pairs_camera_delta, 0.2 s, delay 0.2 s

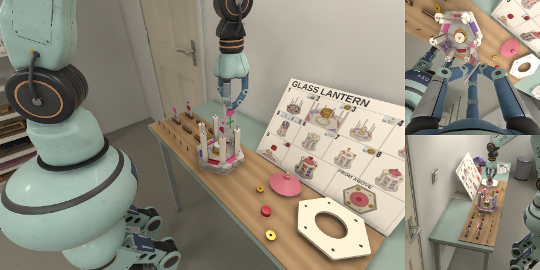R 84 -89 560, 8 81 58, 60 43 -67, 0, tips 0 -9 146, 5 4 145, -5 4 146. Base. Camera 513, -7 -81 -58

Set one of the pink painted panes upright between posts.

position x=+1 y=+13 z=+8 rotation rx=+0.4 ry=-0.3 rz=-0.5 grip=+27 thumb thumb_x=+0 thumb_y=+24 thumb_z=-16 index index_x=-27 index_y=-17 index_z=-23 middle middle_x=+27 middle_y=-17 middle_z=-25
